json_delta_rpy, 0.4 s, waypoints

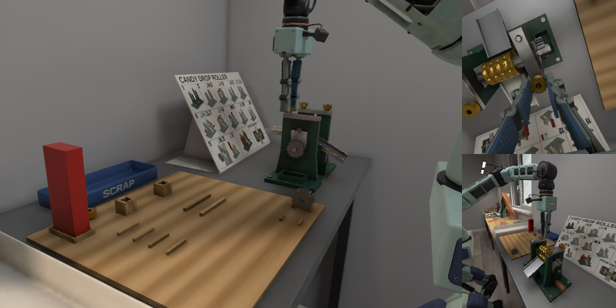R 438 -273 207, 1 -1 -100, 14 99 -1, 24. Base. Camera 150 548 312, 47 -84 -28, -87 -49 3

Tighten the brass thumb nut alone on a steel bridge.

{"arm": {"position": {"x": -0.7, "y": 0.0, "z": 1.3}, "rotation": {"roll": -0.3, "pitch": -0.1, "yaw": 2.0}, "grip": 0.26}, "base": {"forward": -0.2, "left": -0.1, "turn_left": 0.0}}
